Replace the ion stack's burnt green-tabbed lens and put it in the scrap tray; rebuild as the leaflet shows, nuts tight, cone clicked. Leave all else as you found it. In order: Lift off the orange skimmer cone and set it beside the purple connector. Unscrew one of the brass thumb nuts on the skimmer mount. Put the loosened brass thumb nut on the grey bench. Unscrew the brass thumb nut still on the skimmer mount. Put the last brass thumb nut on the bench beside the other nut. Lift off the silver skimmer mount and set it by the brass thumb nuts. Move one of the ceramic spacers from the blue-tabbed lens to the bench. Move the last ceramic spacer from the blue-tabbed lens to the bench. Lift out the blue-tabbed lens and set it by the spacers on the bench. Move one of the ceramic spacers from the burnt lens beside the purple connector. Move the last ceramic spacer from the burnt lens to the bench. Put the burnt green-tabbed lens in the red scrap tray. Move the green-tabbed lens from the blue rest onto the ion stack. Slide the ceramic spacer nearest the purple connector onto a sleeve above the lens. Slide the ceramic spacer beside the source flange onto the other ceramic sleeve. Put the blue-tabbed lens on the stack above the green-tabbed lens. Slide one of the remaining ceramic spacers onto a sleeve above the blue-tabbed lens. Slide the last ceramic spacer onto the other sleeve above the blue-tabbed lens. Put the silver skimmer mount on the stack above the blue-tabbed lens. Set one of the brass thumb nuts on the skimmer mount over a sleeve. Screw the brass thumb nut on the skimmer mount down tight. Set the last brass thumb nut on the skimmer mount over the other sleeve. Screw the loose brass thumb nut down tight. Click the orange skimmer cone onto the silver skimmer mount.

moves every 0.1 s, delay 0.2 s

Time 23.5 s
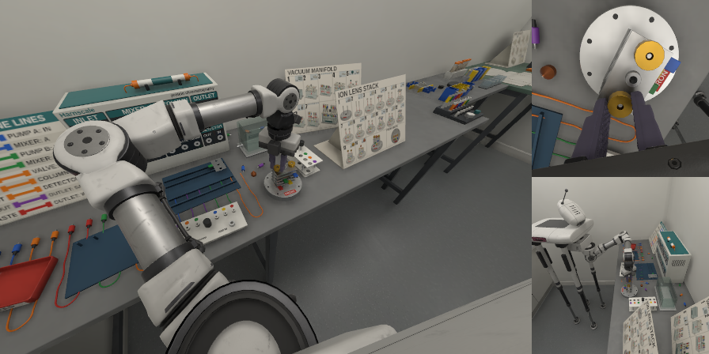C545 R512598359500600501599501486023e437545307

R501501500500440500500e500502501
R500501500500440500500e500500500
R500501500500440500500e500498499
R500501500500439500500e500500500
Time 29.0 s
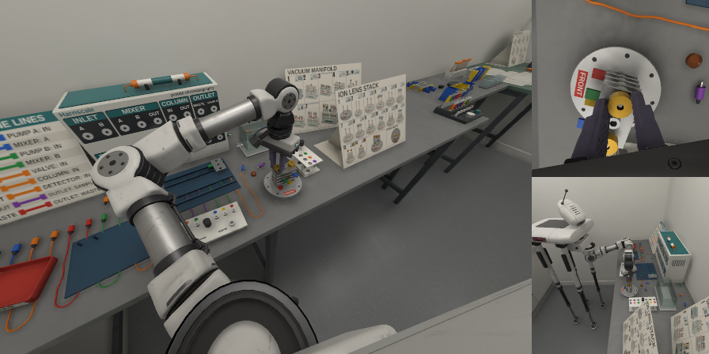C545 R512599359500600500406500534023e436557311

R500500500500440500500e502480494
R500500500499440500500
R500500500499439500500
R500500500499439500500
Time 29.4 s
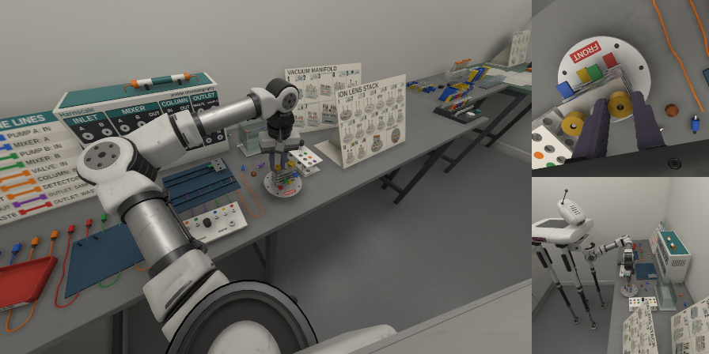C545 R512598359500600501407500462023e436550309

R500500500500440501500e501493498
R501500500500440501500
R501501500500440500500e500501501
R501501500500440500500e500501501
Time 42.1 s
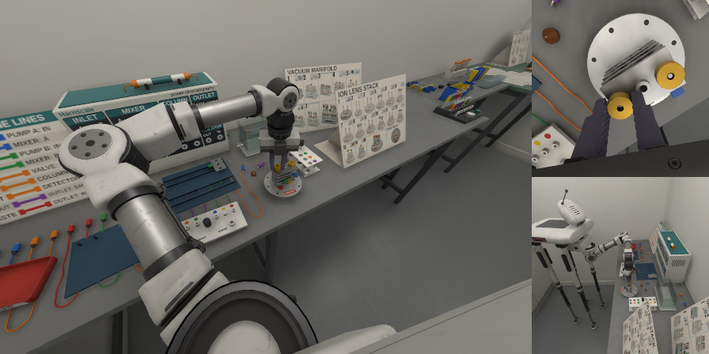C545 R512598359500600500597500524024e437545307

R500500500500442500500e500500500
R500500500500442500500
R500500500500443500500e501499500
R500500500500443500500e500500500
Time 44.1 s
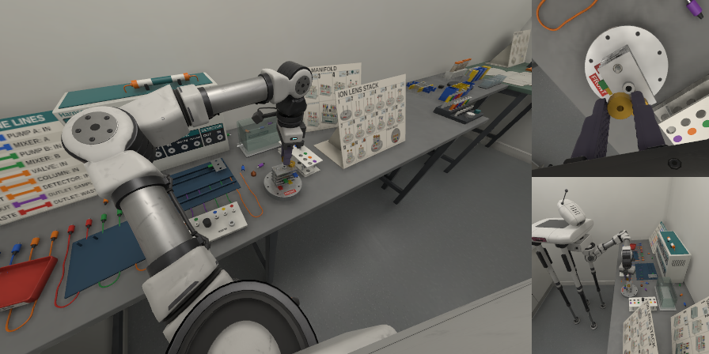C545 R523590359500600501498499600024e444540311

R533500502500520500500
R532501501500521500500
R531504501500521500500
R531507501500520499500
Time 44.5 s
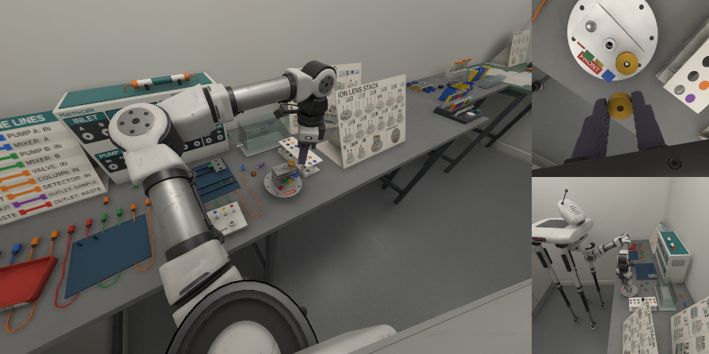C545 R536590360499600500526500596024e453542319

R529512501500520499500
R525518501500520500500
R520524501500520500500
R515528501500520500500
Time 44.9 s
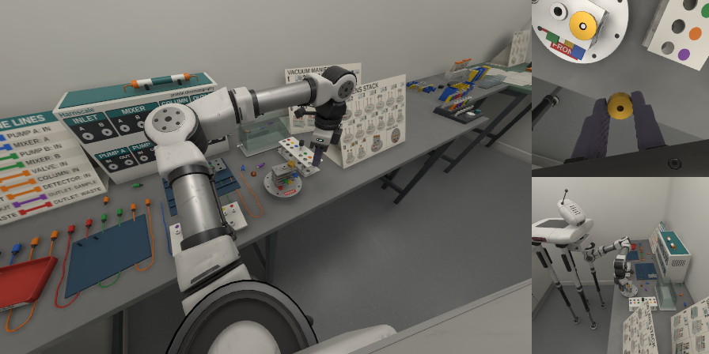C545 R547596360499600500552500585024e462546325

R510530500500521499500
R506531500500521499500
R503531500500520499500e499523506
R501532500501519500500
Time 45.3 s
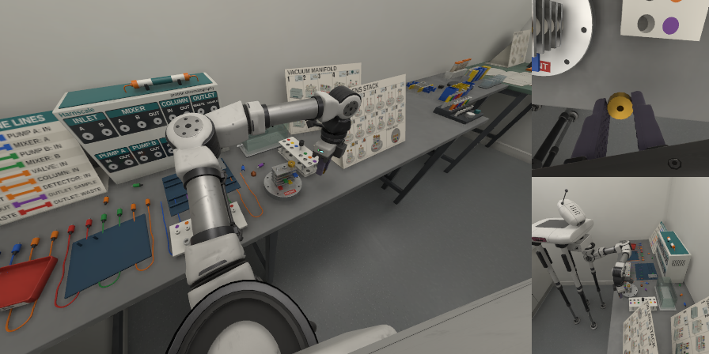C545 R550607360500600500572500569024e465553329

R500532500501514500500
R500529500500507500500
R499521500
R500513500
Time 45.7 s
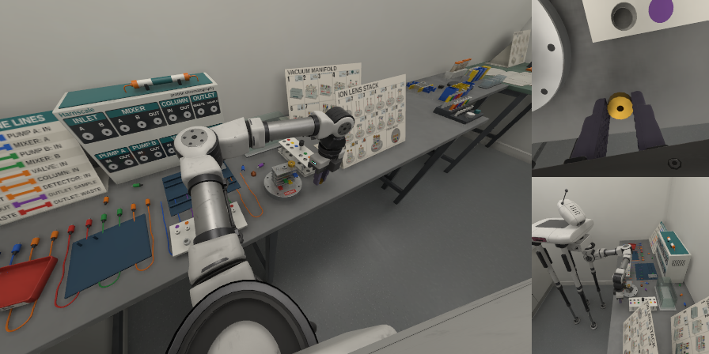C545 R551621361500600500584500554024e464561330

R500508500
R500505499500500500510
hold
R500501500
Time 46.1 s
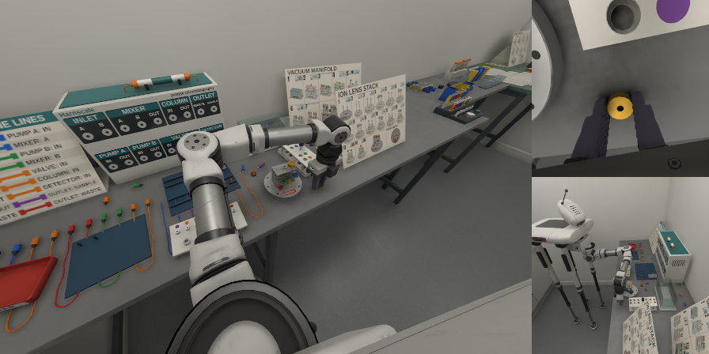C545 R551623361500600500584500554024e464563331

hold
hold
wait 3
R500493500
R500485500500503500500
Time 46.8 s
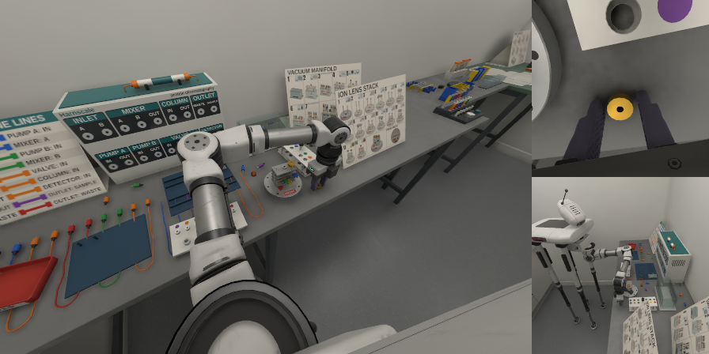C545 R551624361500600500584500554034e464563331

R500478500500514500500
R500475500500526500500
R500475500500536500500
R500477500500540500500
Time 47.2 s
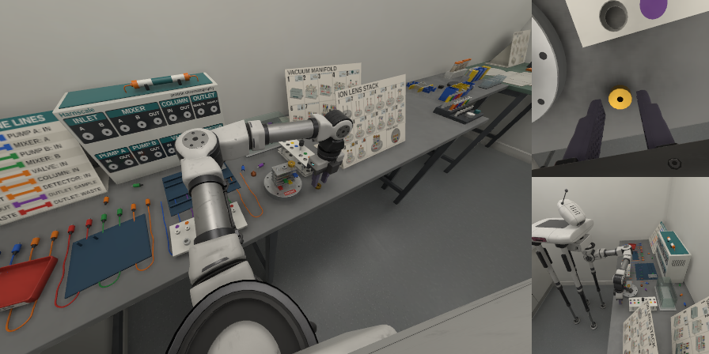C545 R551615360500600500595500532034e464560330

R499478500500542500500
R499478500500542499500
R498477501500542499500e500500500
R496478501500542500500e500501500
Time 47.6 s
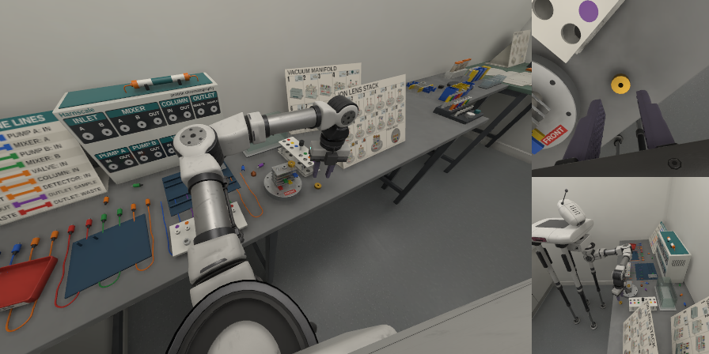C545 R550606360500600500597500475034e465558330

R494479501500542500500e499498499
R492480501500542500500e496486495
R489481502500542500500e493484493
R486483502500542500500
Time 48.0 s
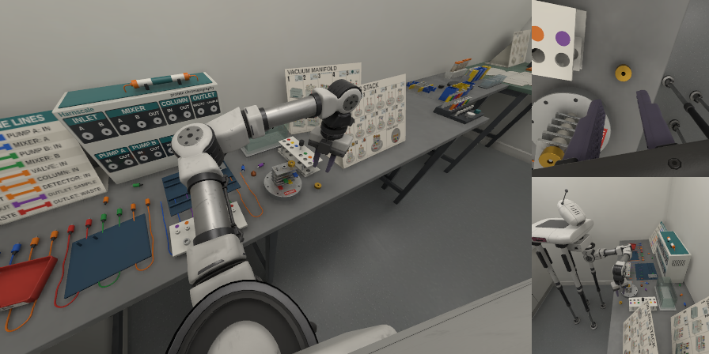C545 R548597361500600500567500425034e464556329

R482488502500542500500e488497494
R480493503500542500500e485492491
R478497504500542500500e484495491
R478500503500542500500e483502492
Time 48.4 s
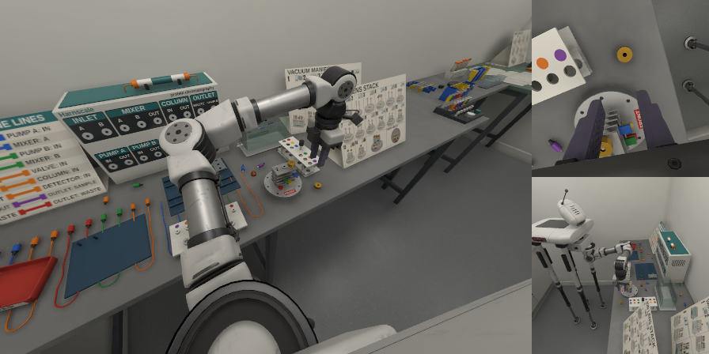C545 R541593362499600500514500401034e460553326

R478502503500542500500e483500491
R478503504500541500500e483499490
R477502504500538500500
R478503503500532500500
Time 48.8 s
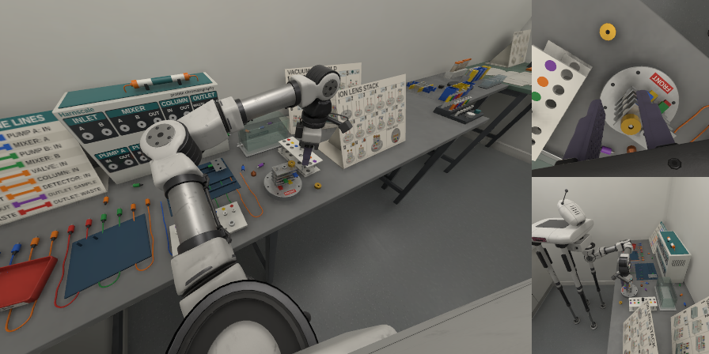C545 R533593363499600500464500407034e453552323

R480502503500519500500e486505493
R485502502500508500500e490495492
R492501501e494494494
hold
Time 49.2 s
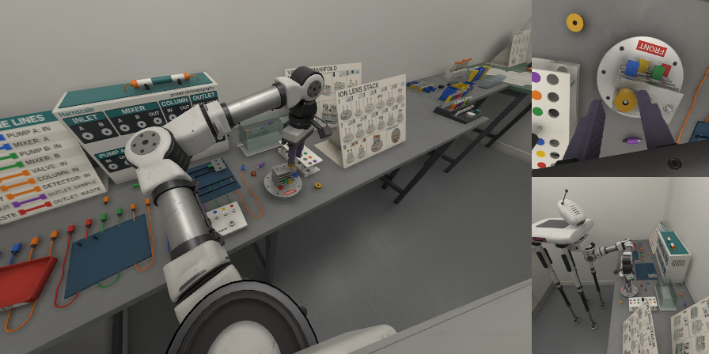C545 R525594364500600500438500422034e447554319

hold
hold
R500505500500505500500
R500511500500510500500
R500513501500509500500
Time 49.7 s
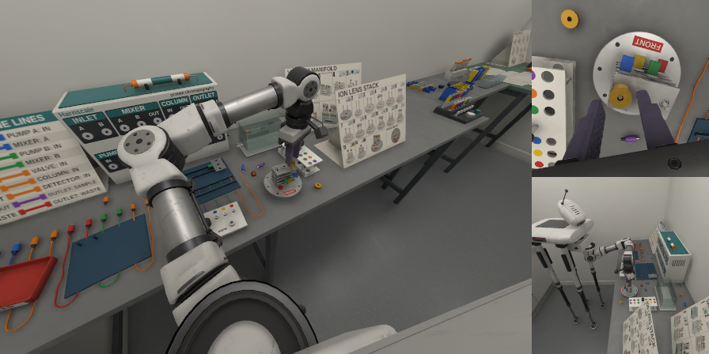C545 R524594365500600500436500423034e447553319

R500509500
hold
R500502500
hold
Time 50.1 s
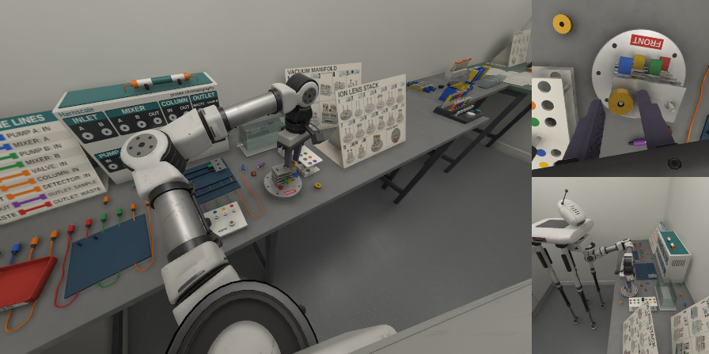C545 R524598365500600500430500428034e446556319

R500500500500500500466
hold
hold
hold
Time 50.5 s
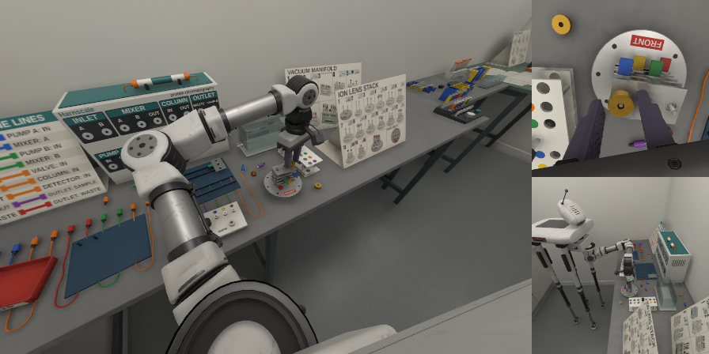C545 R524598365500600501430500428034e446556319

hold
hold
hold
hold
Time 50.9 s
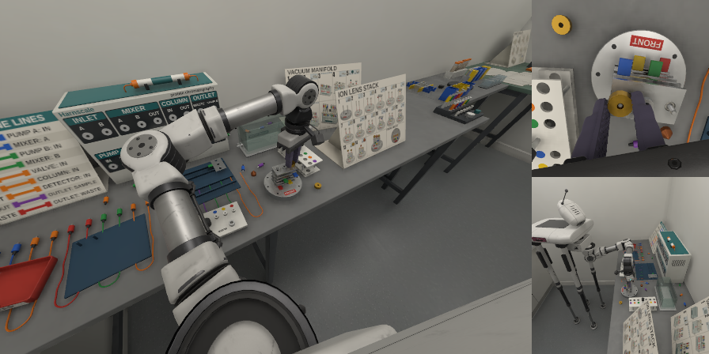C545 R524598365500600501430500428023e446556319

R500500500500476500500
R500500500500453500500
R501500500500441500500
R501500500499440500500
R501500500499440500500
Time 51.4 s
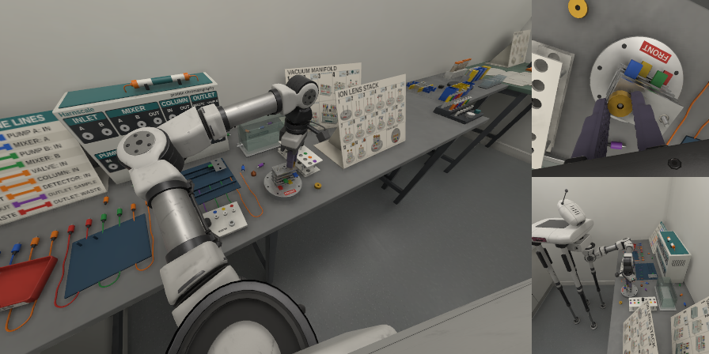C545 R524598365500600501474501403023e446552318

R500501500500440500500
R500501500500440500500
R501501500500440500500e501494498
R501501500500440500500e501500501
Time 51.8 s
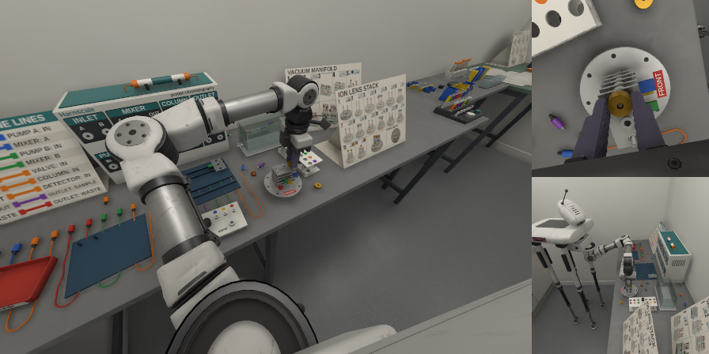C545 R524598365500600501554501416023e447545316

R501501500500440500500e500501501
R501501500500440500500e500502501
R500501500499440500500
R500501500499440500500e500501500
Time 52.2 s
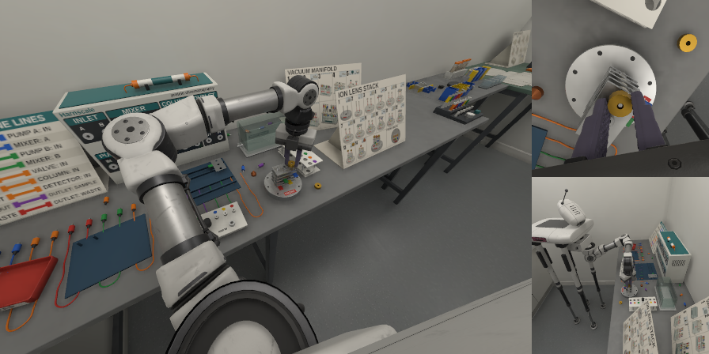C545 R524598365500600501599500483023e447545316

R500501500500440500500e500502501
R501501500500440500500e500501501
R501501500500440500500e500504502
R501501500500440500500
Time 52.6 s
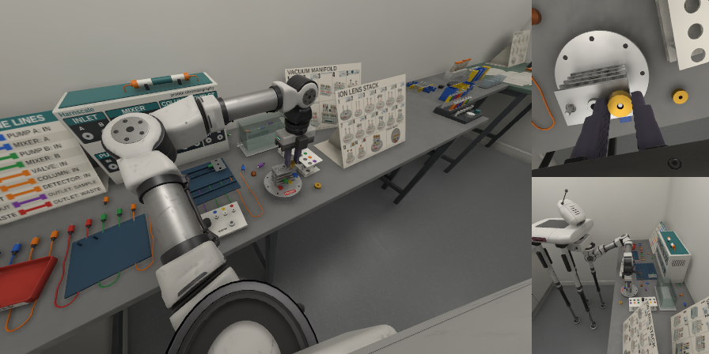C545 R524598365500600500579500562023e447545316

R500501500499440500500
R500501500499439500500e503488496
R500501500499443501510e501500501
R500501500499463500507
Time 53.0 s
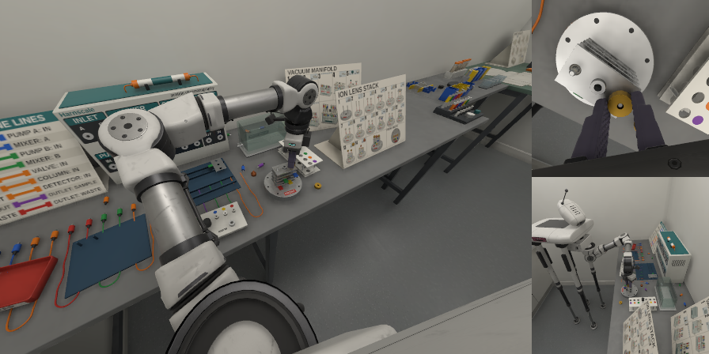C545 R524598365500600501507499600023e447542315

R501501500500485500500
hold
R500500500500504500500
R499500500499523500500
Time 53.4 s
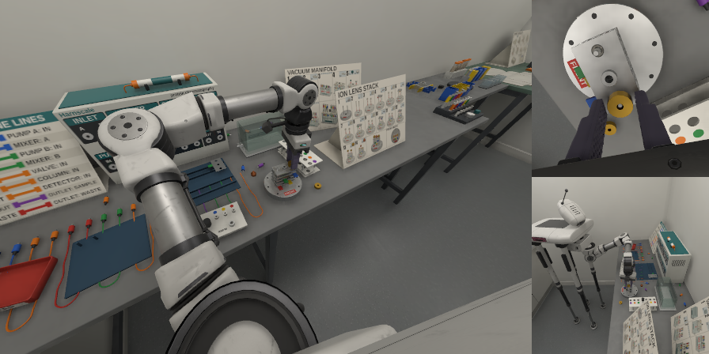C545 R524599365500600501474499597030e447543315

R499500500500544500500
R500499500500557500500e498519507
R500500500500560500500
R500500501500561500500
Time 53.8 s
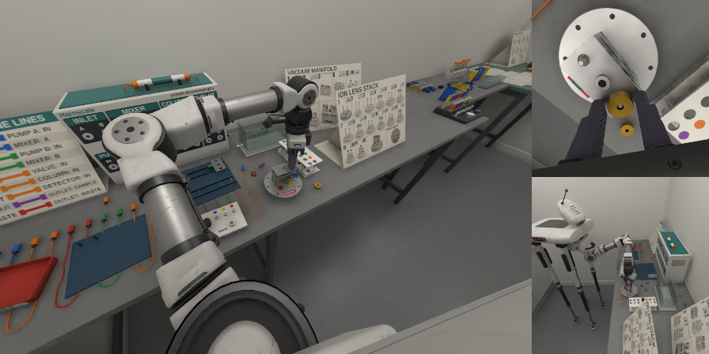C545 R524599364500600500524500597030e446547317

R500500500501561500500
R501500500501560500500
R501500500500560500500
R500500501500560500500
